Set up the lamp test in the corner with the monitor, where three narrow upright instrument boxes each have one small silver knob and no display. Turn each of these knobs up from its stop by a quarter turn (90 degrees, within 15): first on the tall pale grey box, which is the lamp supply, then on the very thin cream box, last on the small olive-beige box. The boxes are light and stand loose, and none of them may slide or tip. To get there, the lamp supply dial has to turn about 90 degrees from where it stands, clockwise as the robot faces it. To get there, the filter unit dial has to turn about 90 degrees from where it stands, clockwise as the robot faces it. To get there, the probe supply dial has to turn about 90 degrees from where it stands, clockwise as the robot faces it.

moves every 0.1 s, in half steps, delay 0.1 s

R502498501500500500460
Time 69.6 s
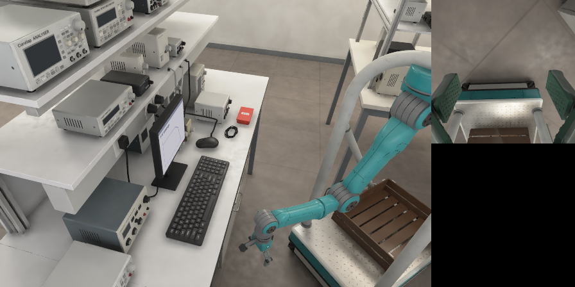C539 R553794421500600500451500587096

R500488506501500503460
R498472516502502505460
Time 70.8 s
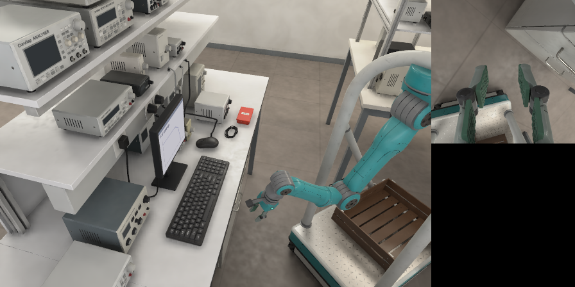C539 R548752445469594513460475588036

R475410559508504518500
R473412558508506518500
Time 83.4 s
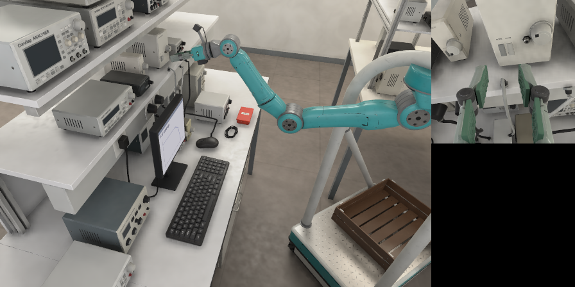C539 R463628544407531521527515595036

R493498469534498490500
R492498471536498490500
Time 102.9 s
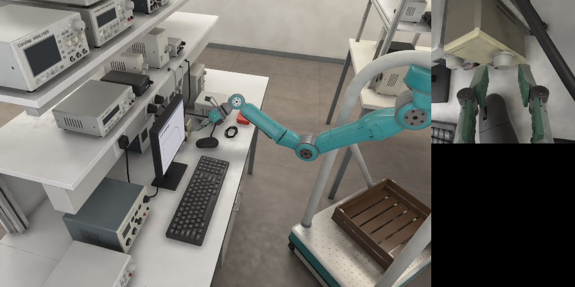C539 R485719546419555482521557579035

R552452482
R551444473
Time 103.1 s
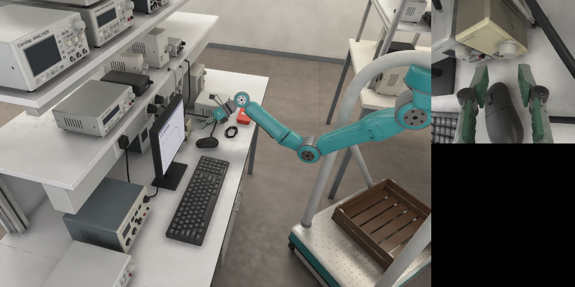C539 R490715545419555482521557579035

R546440471
R539444470
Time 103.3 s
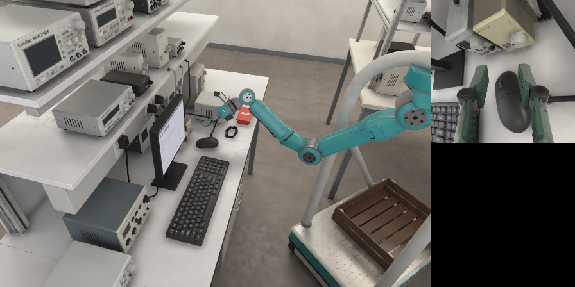C539 R495709542419555482521557580035

R532454474
R523464479
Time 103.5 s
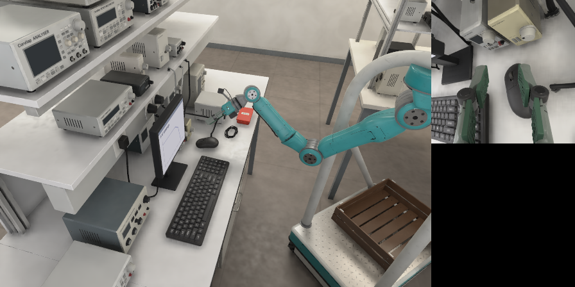C539 R499704539419555482521557580035

R513478488
hold
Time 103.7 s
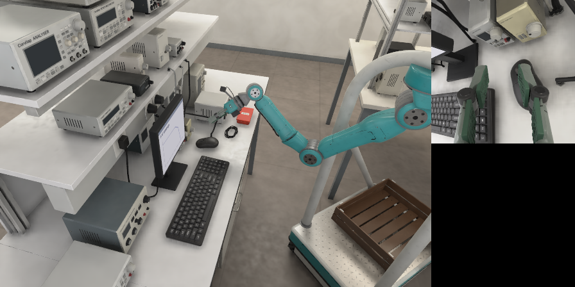C539 R501701537419555482521557580035

hold
hold
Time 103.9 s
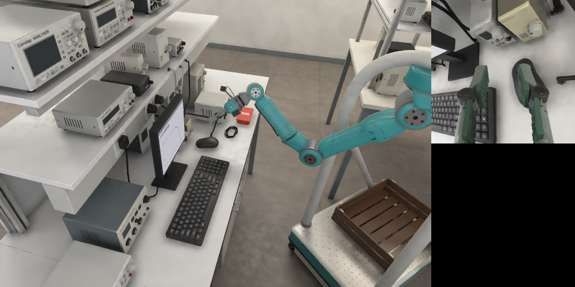C539 R502700537419555482521557579035

hold
hold
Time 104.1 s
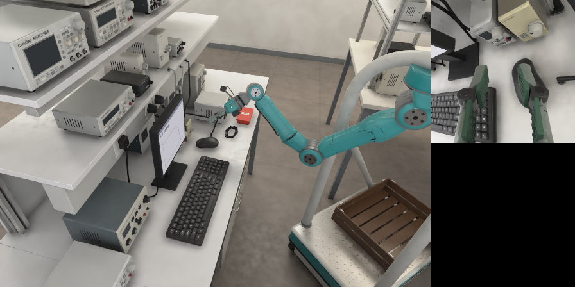C539 R501700537419555482521557579035

hold
hold
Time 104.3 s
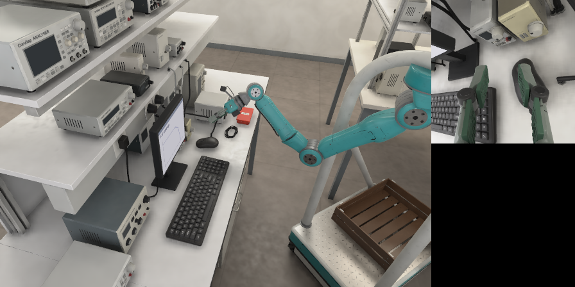C539 R501700537419555482521557579035

hold
hold
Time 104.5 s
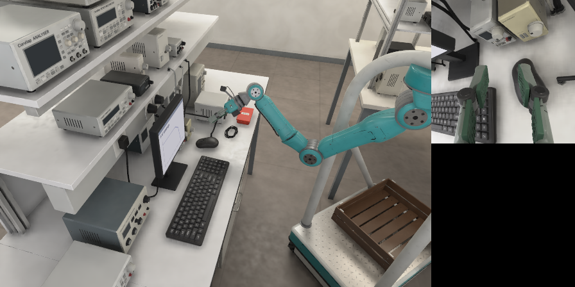C539 R501700537419555482521557579035

done
